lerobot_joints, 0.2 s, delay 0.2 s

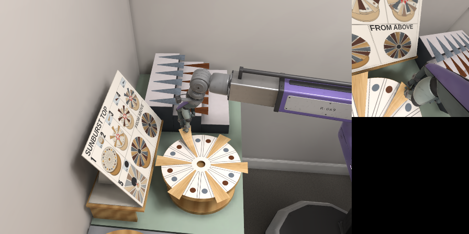R joints 7 92 135 -2 -76 49, 715 -59 185, -11 44 -89, 58 -70 -42, 0, tips 16 42 122, 24 54 121, 6 51 123, -7 29 64, -17 31 56. Torso joints 691. Base. Camera 602 826 1109, 12 -71 -69, -99 -13 -4
{"j1.pos": 7.3, "j2.pos": 91.6, "j3.pos": 134.6, "j4.pos": -2.0, "j5.pos": -75.9, "j6.pos": 49.2, "grip.pos": 0, "thumb_x.pos": 15.8, "thumb_y.pos": 41.8, "thumb_z.pos": 122.2, "index_x.pos": 23.5, "index_y.pos": 54.1, "index_z.pos": 120.9, "middle_x.pos": 5.9, "middle_y.pos": 51.0, "middle_z.pos": 123.2, "ring_x.pos": -7.5, "ring_y.pos": 28.8, "ring_z.pos": 64.1, "little_x.pos": -16.6, "little_y.pos": 30.8, "little_z.pos": 56.4, "t1.pos": 691.1, "forward.pos": 0.0, "left.pos": 0.0, "turn_left.pos": 0.0}

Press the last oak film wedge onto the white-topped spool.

{"j1.pos": 7.9, "j2.pos": 88.5, "j3.pos": 139.7, "j4.pos": -2.0, "j5.pos": -72.8, "j6.pos": 48.7, "grip.pos": 0, "thumb_x.pos": 16.8, "thumb_y.pos": 52.7, "thumb_z.pos": 118.2, "index_x.pos": 22.5, "index_y.pos": 48.9, "index_z.pos": 119.1, "middle_x.pos": 5.9, "middle_y.pos": 45.0, "middle_z.pos": 120.1, "ring_x.pos": -8.0, "ring_y.pos": 28.2, "ring_z.pos": 62.8, "little_x.pos": -16.6, "little_y.pos": 31.0, "little_z.pos": 57.9, "t1.pos": 691.1, "forward.pos": 0.0, "left.pos": 0.0, "turn_left.pos": 0.0}
